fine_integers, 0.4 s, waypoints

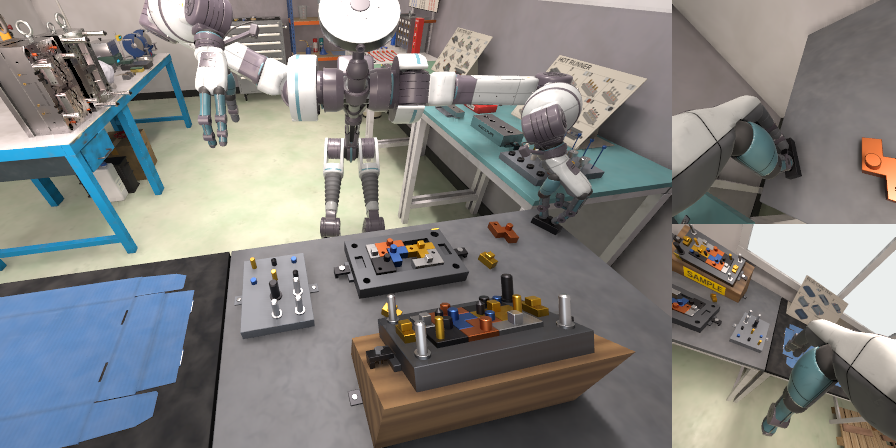R 551 -338 284, 0 0 -100, 100 0 0, 119, tips 21 -14 152, 30 130 154, 6 130 155. L 606 530 44, 0 -1 -100, -70 -71 1, 0, tips 21 -43 153, 24 -73 155, 9 -54 89. Base. Camera 1270 -65 573, -77 -1 -64, 0 100 -1
55094,-33815,28439,-22214,-22214,-4,11900,2127,-1354,15192,2995,12956,15361,573,13025,15452,60636,53011,4353,29034,-11846,-10,22,2078,-4307,15288,2395,-7341,15451,872,-5396,8868,0,0,0

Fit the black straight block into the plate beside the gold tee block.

55085,-33808,28443,-22215,-22215,-3,11900,2124,-1353,15192,2996,12954,15362,572,13022,15453,60617,53009,5027,29032,-11846,-10,0,2408,-6467,14506,2746,-5333,14677,874,-5409,8340,0,9,-1
